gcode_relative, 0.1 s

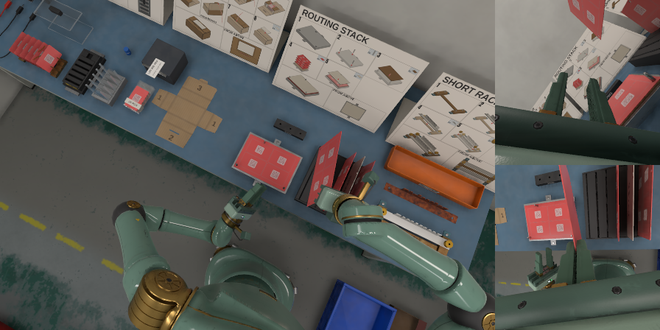R 479 10 288, 32 25 -91, 18 -96 -20, 1. L 425 175 109, 92 -24 32, 20 -40 -89, 28. Base. Camera 290 151 1101, 18 9 -98, 48 -87 0

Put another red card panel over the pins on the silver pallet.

T1 G91 G1 X-2.0 Y5.5 Z1.5 A2.5 B2.6 C1.8 S0.4
T2 G91 G1 X-1.9 Y-1.7 Z8.0 A-2.7 B-2.4 C-1.8 S27.6
